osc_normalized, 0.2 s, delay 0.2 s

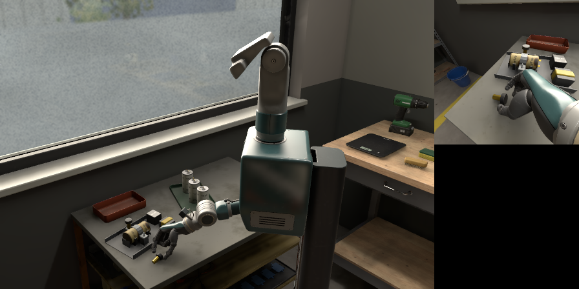R 415 -216 848, 31 53 -79, 87 -50 0, 25, tips 15 20 125, 15 75 125, 7 44 74, -10 41 66, -22 39 59. Base. Camera 31 973 1800, 14 -91 -39, -99 -16 1

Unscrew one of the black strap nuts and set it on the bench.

[0.000, 0.001, -0.002, 0.000, 0.000, 0.000, 0.49, 0.000, 0.000, 0.000, 0.000, 0.000, 0.000, 0.000, 0.000, 0.000, 0.000, 0.000, 0.000, 0.000, 0.000, 0.000, 0.000, 0.000, 0.000]
